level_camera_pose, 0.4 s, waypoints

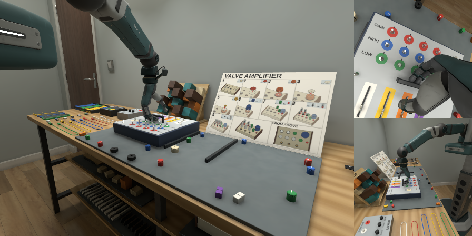R -76 173 807, 54 80 28, -71 60 -36, 43, tips 15 18 124, 21 73 123, 4 80 124. Base. Camera 266, 0 23 97, 100 1 0
R481543452554580528429560464043t500500500i500500500m500500500 B500500500

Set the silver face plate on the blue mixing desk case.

R479543450553580528429560463050t499499500i499514501m500497501
